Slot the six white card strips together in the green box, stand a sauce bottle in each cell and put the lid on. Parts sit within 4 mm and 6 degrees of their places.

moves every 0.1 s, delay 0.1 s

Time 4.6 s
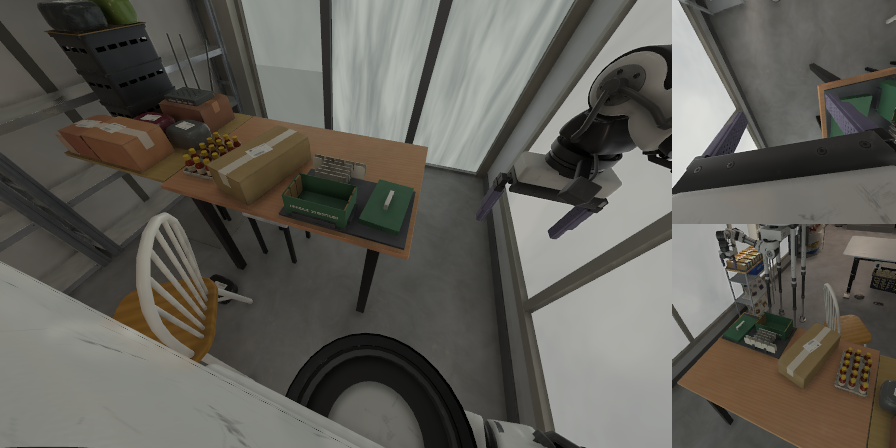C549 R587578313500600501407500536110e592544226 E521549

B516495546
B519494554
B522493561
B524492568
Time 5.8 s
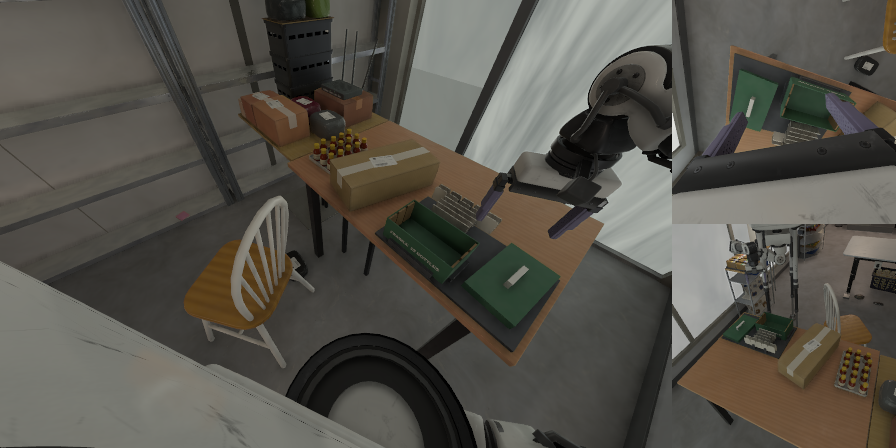C549 R587578313500600501407500536110e592544226 E521549

B526491574
B524492569
B522493564
B519494557
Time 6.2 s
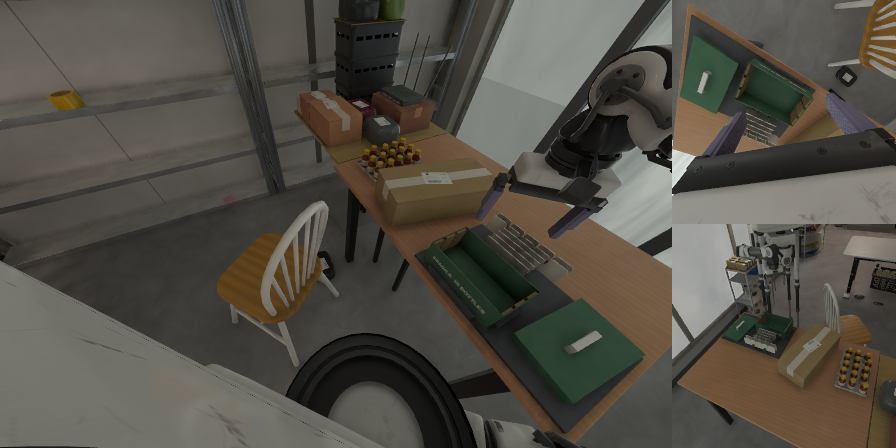C549 R587578313500600500407500536110e592544226 E521549

B517494549
B514495540
B511496531
B508497522
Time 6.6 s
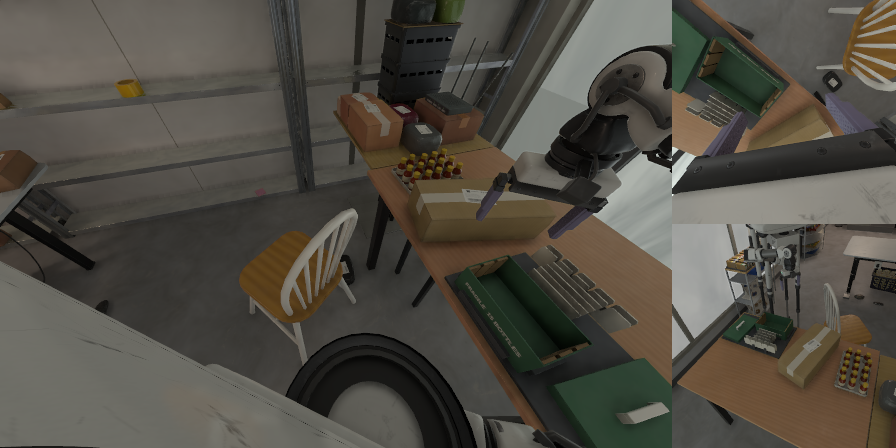C549 R587578313500600500407500536110e592544226 E521549

B504498513
hold
hold
hold
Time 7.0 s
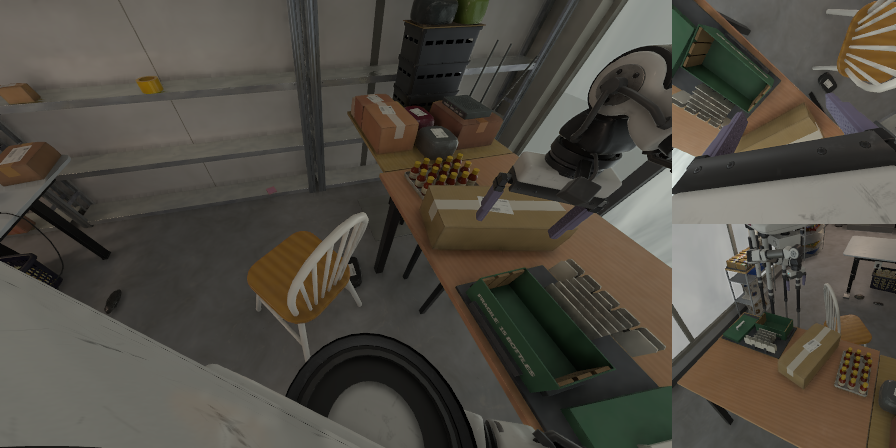C549 R587578313500600500407500536110e592544225 E521549

hold
hold
B502499501
B510494504
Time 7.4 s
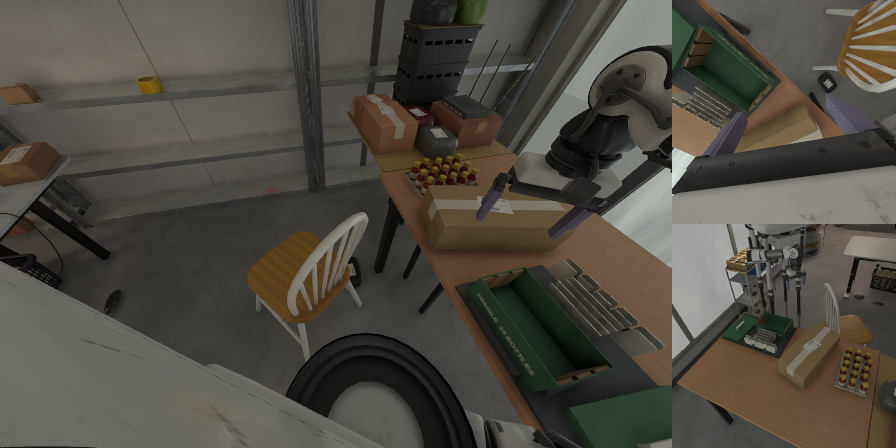C549 R587578313500600501407500536110e592544225 E521549

B522488508
B534481512
B544476515
B552472518
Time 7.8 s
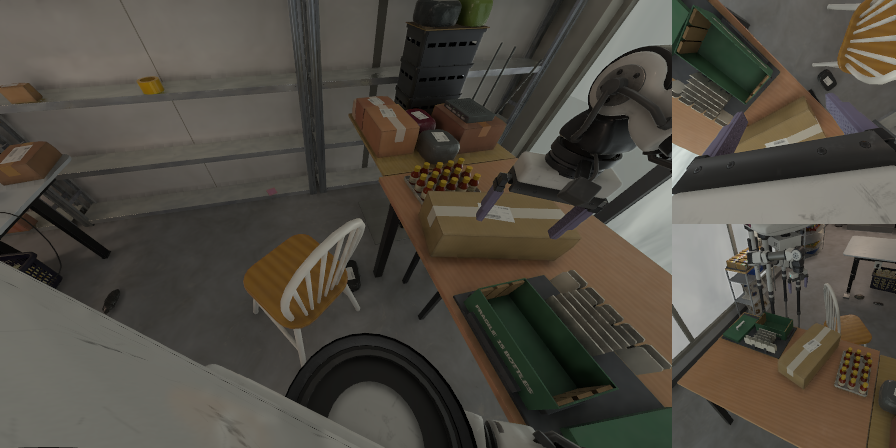C549 R587578313500600501407500537110e591544223 E521549

B557470520
B558469521
B556470520
B551472518
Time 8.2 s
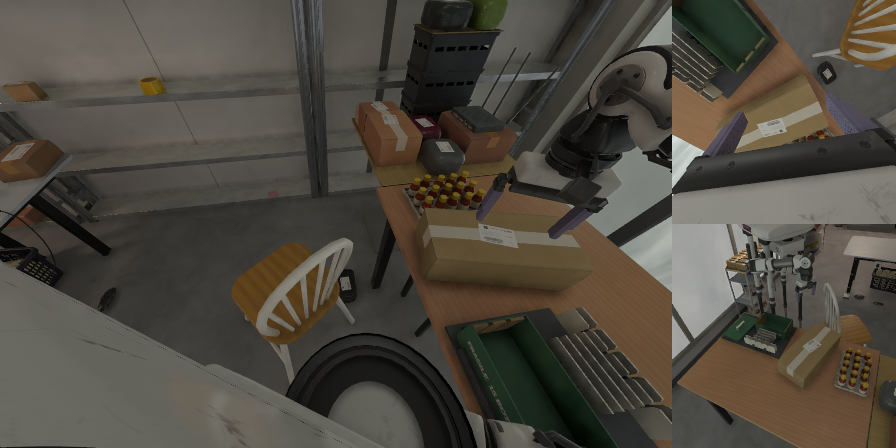C549 R587578313500600501407500536110e590544222 E521549

B543476516
B533481513
B522488508
B510495503
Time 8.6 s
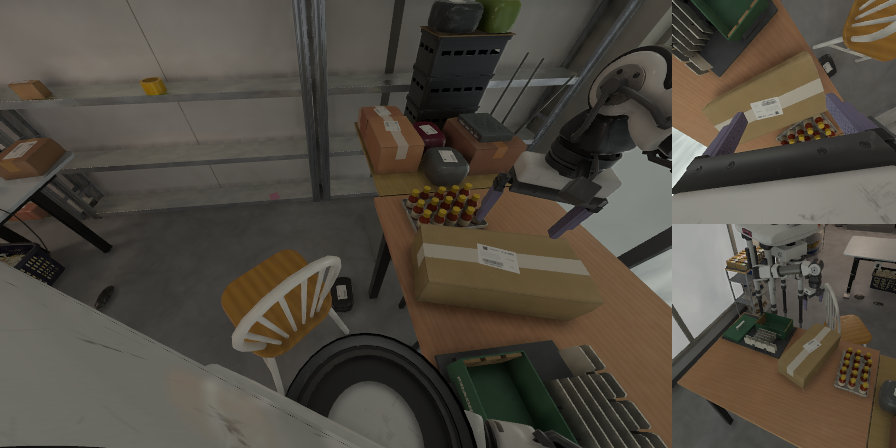C549 R587578313500600500407500536110e591544224 E521549

hold
hold
hold
hold
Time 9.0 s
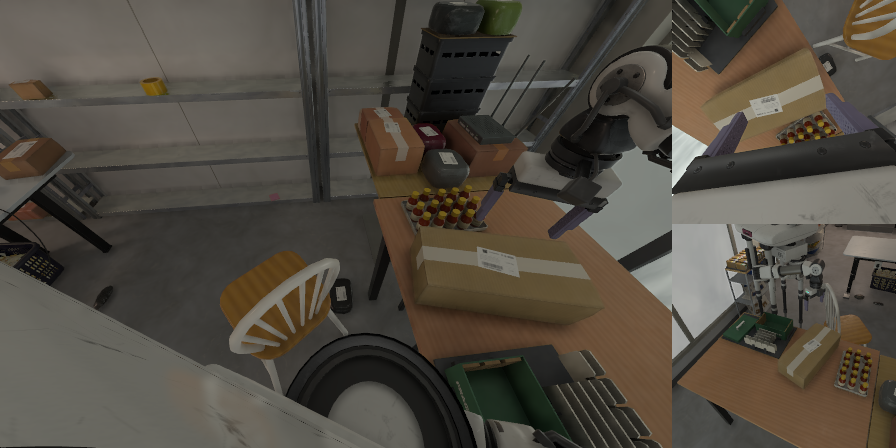C549 R587578313500600501407500536110e593544226 E521549

hold
hold
E499500
E484497
E455491
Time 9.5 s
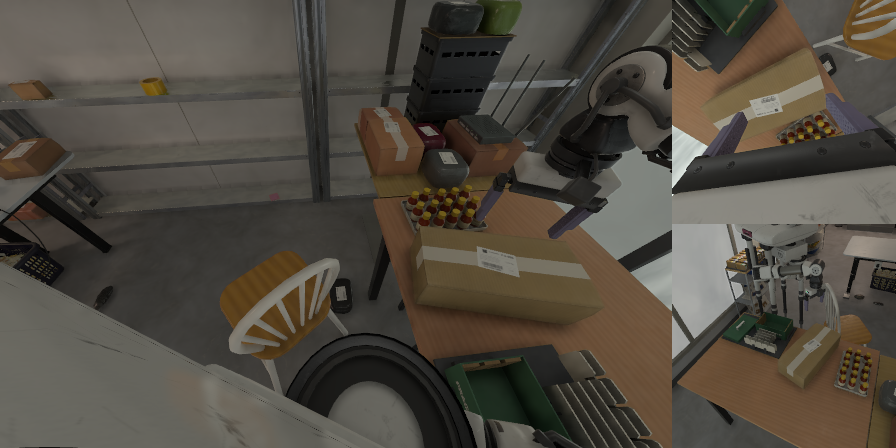C549 R586578313500600501407500536110e592544226 E521549

E420485
E391479
E377477
E382477
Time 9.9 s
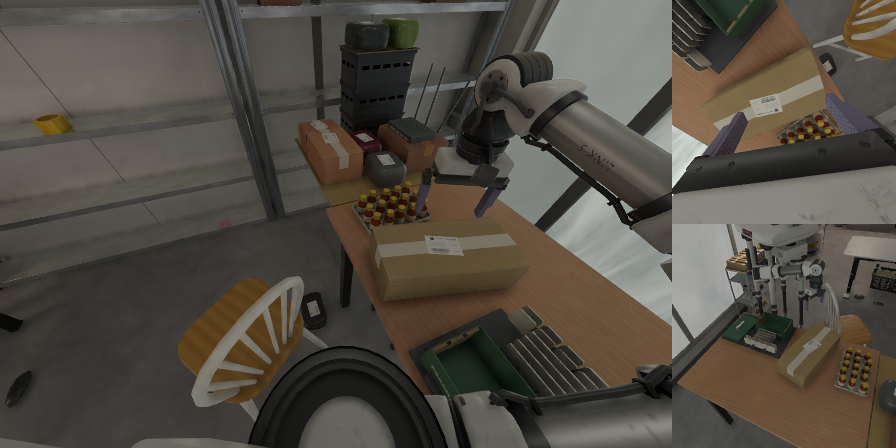C546 R555579334500600501400500505110e588545253 E502546

E406482
E442489
hold
hold
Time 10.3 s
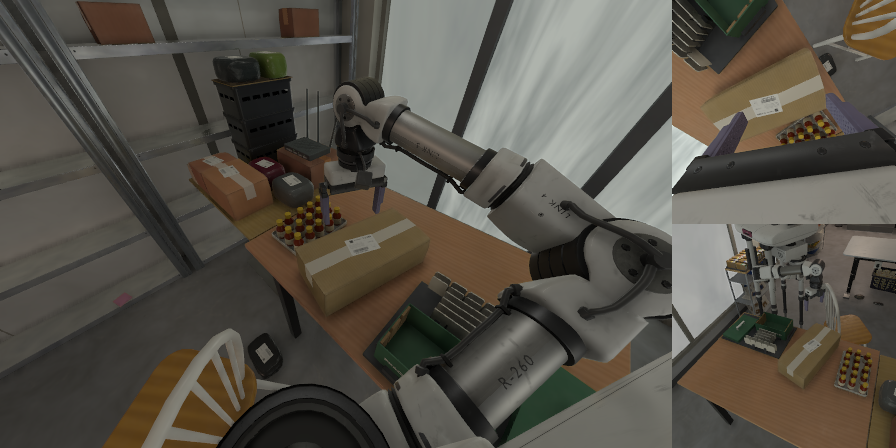C542 R511581345500600501405500468110e572547282 E481542

hold
hold
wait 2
R512503501500503500460
R526507503500506500460
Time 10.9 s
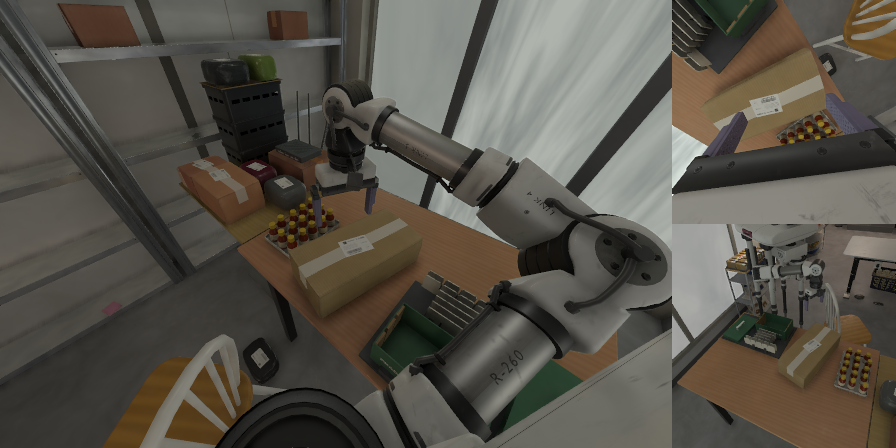C541 R508581345500600501406500466110e570547283 E479541

R542512505500510500460
R551515506500513500460
R556516507500514500460
R557516507500514500460e513510477
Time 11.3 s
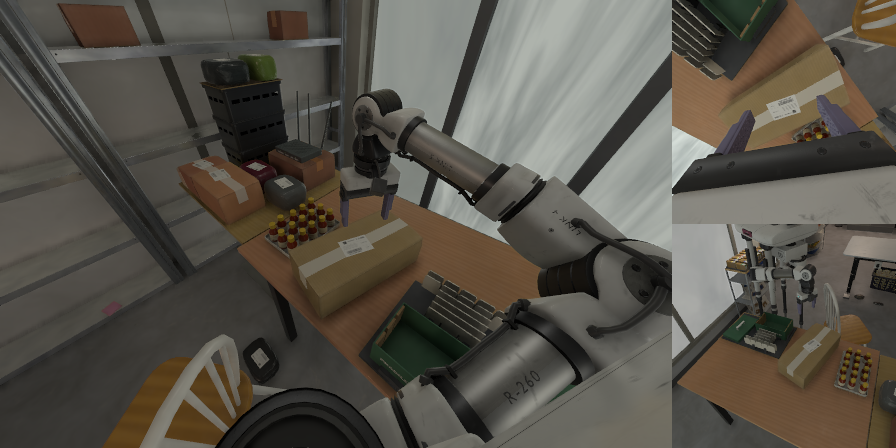C541 R523586347500600501402500478080e576552276 E479541

R558516507500514500460
R558515507500514500460
R557516507500513499472
R557516507500514499500
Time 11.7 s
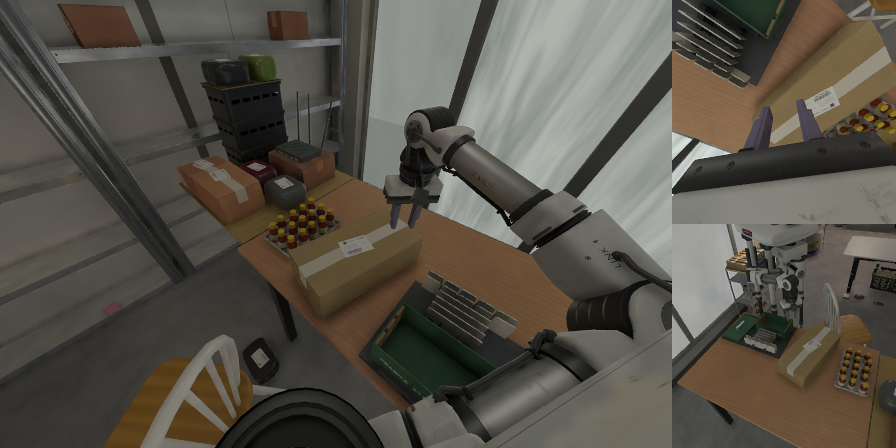C541 R547593349499600500400499498027e580557267 E479541

R557516507500514499500
R557515507500514500500
R557515507500514500500
R558516507500514499500
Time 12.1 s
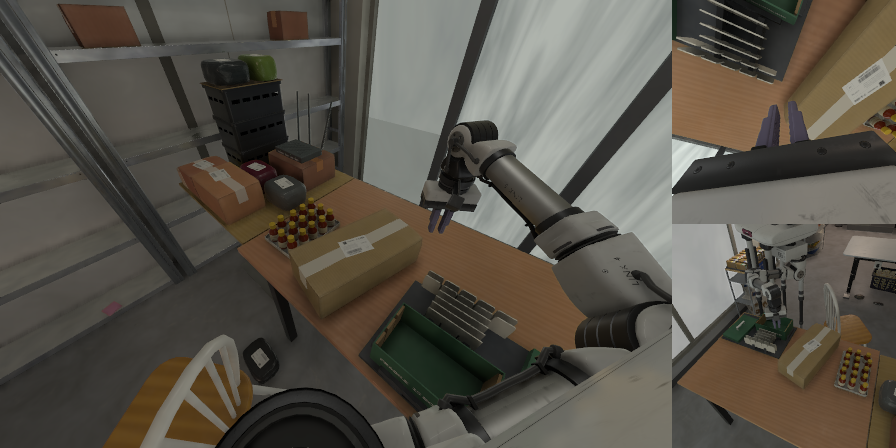C541 R571599352499600500402499518013e582561264 E479541

R557516507500513499500
R557516507501514499500
R557515508501514499500
R557515508500514499500
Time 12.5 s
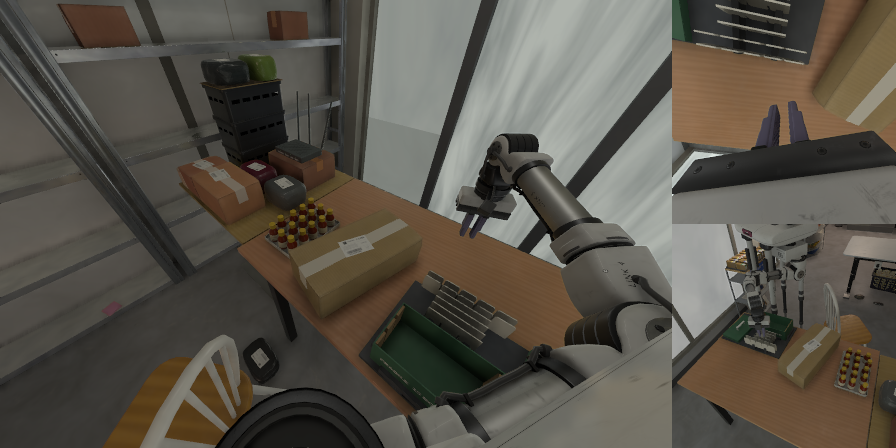C541 R595606354499600500407500537013e582564266 E479541

R557515509500513499500
R554515509501513499500
R544512507501511499500
R531508505500508499500
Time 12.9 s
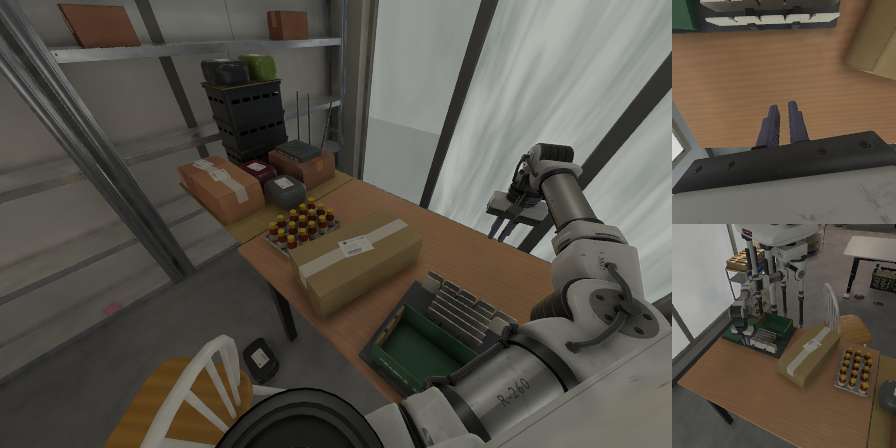C541 R619612357500600500416500555013e579567277 E479541

R516504504500504499500
hold
hold
hold
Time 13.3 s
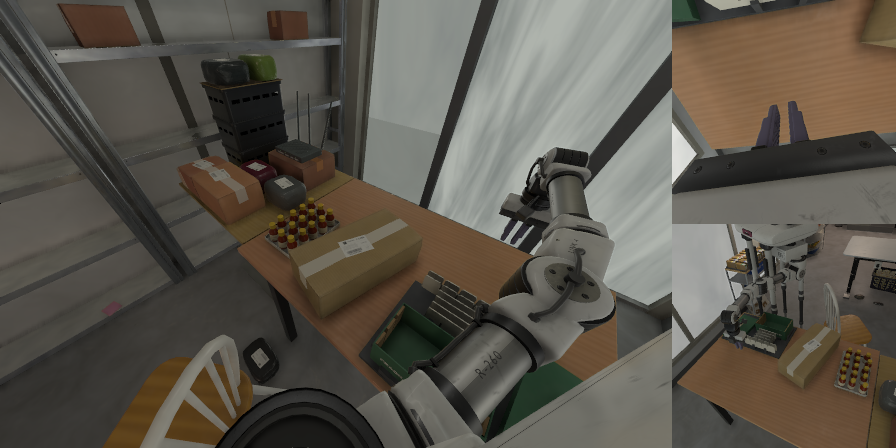C541 R627615358500600500421500561013e575568285 E479541

hold
hold
hold
R498501501501501501500
R496502503502503502500
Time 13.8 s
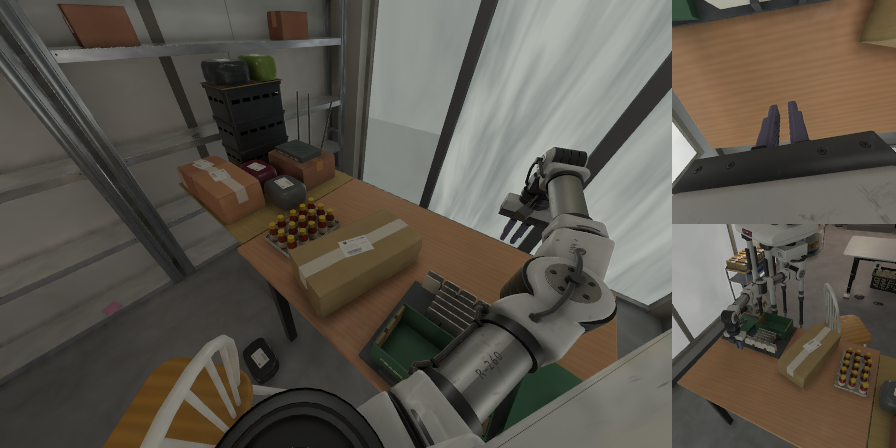C541 R627615358500600500421500561013e575568285 E479541

R495503505502504503500
R493503506503505504500
R490503507504507506500
R489503508505509507500e503509500
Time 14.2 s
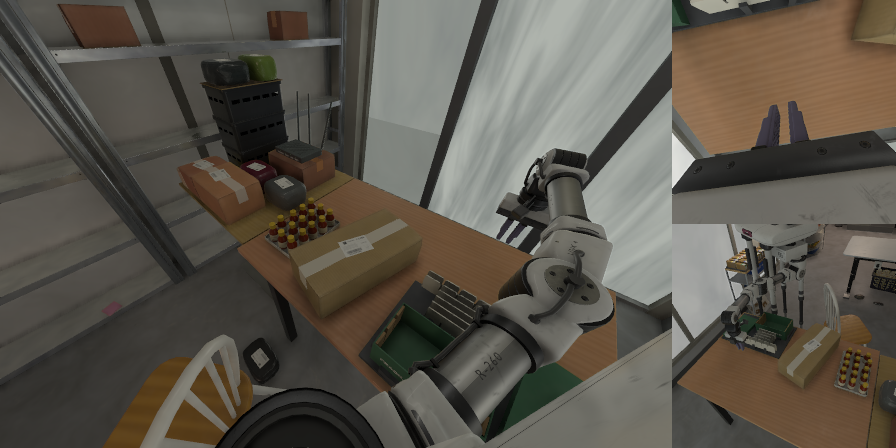C541 R625616360496600503424495565013e575569285 E479541

R487503510505510508500
R485504512505511509500
R484503513505512511500
R482502513506514513500
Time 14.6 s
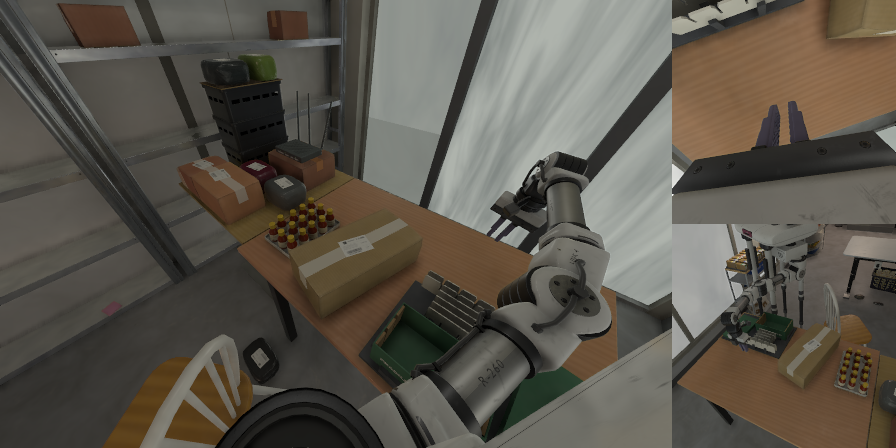C541 R620617364486598511435483574013e576572284 E479541

R481501514506515514500
R481498514505516515500
R480496515505517518500e501515498
R480494514505518520500e502518496
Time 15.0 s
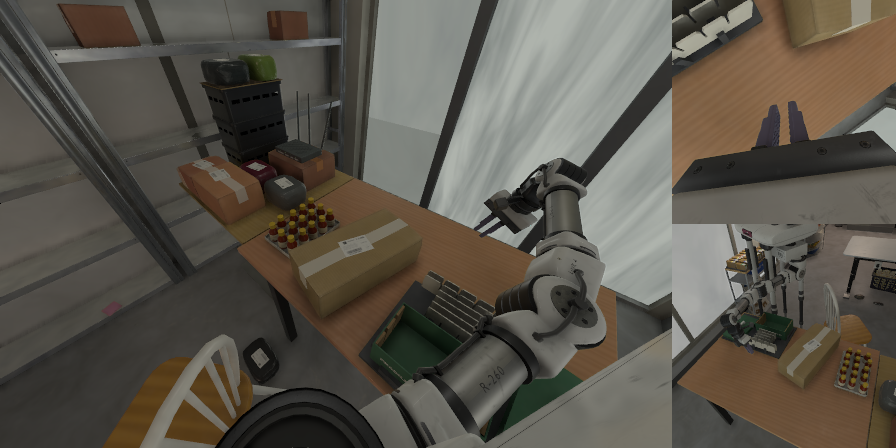C541 R612617370471593523457466583013e577576283 E479541

R480492514504519522500e502518497
R481489513503519524500
R482485512502519526500
R484482511501520528500
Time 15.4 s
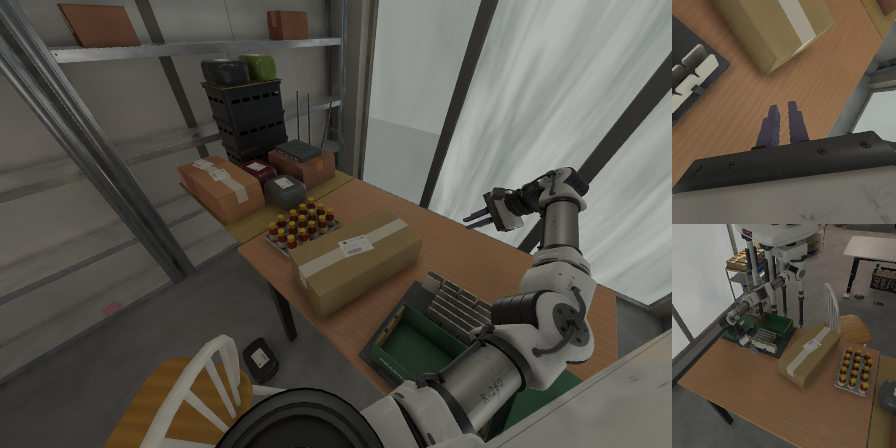C541 R604614376453579539493453588013e577583282 E479541

R485476510501519532500e501520496
R487468510502518537500e499522496
R489454511506515544500e496523498
R494438511513511549500
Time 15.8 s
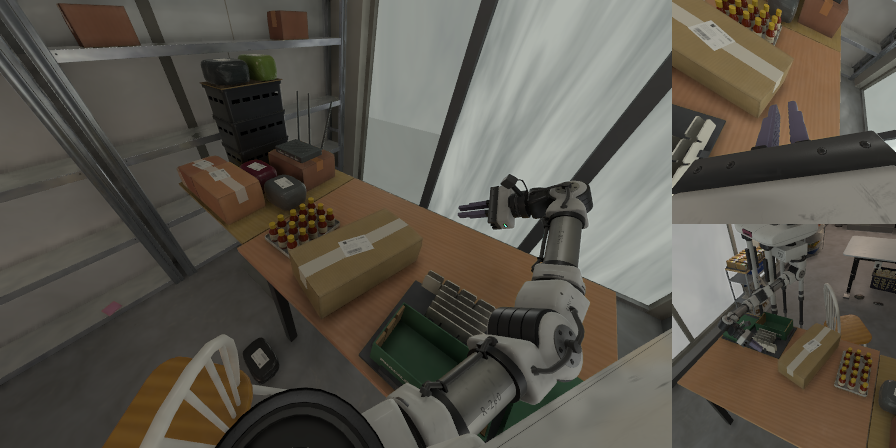C541 R598604380436552556538458583013e578590280 E479541

R502428507519507550500
R514426500524504549500
R528429489526503549500
R543438479527501550500
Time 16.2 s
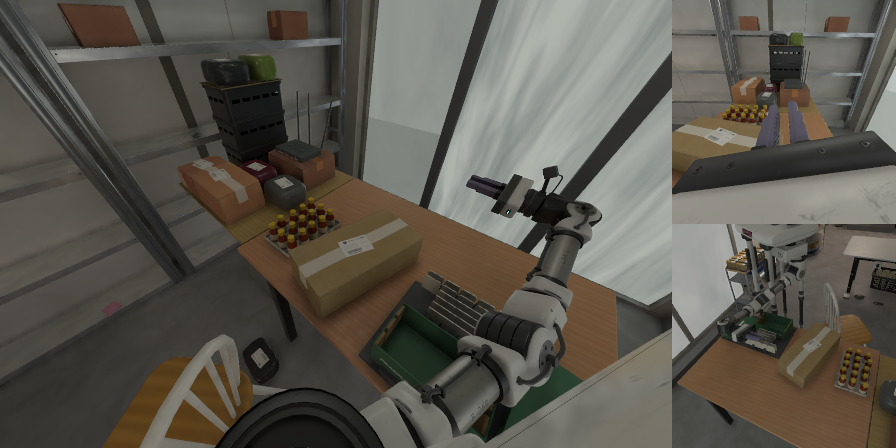C541 R598577383428488568569479569013e575598282 E479541

R558452468527500551500
R569469459527498552500
R574486451526491553500
R565497454524478550500
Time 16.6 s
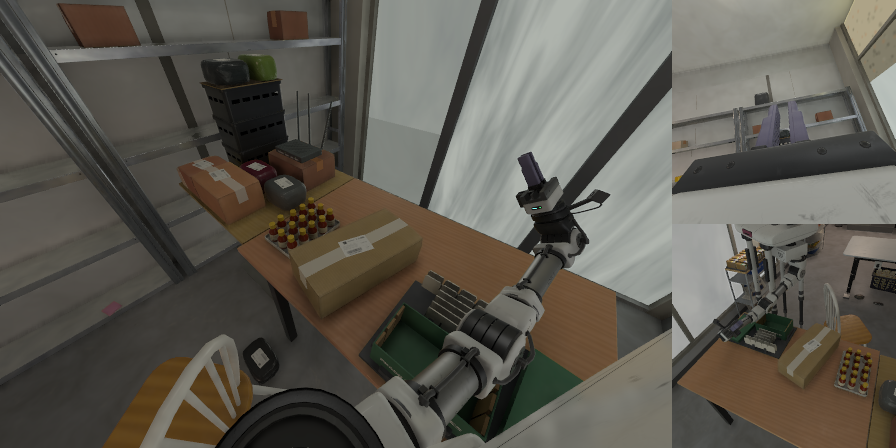C541 R620556371462423551575507566013e571606286 E479541

R546501465521467541500
R526498477519461529500
R515495484518459520500
R510494488518458515500
